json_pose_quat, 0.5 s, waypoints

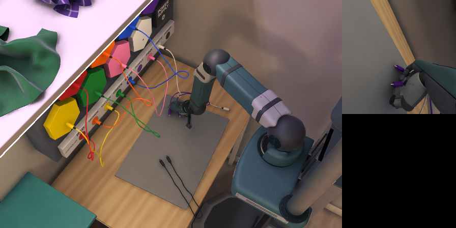R 549 -209 10, 1 -34 -94, 100 3 0, 12, tips 17 28 106, 17 66 107, 6 44 75. Base. Camera 95 682 1493, 27 -48 -83, -86 -51 1
{"arm": {"position": [0.549, -0.209, 0.010], "rotation": [0.123, 0.686, 0.707, -0.121], "gripper": 0.012, "thumb": [0.017, 0.028, 0.106], "index": [0.017, 0.066, 0.107], "middle": [0.006, 0.044, 0.075]}, "base": [0.000, 0.000, 0.000]}

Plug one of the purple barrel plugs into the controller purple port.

{"arm": {"gripper": 0.004, "thumb": [0.018, 0.033, 0.106], "index": [0.018, 0.059, 0.107]}}
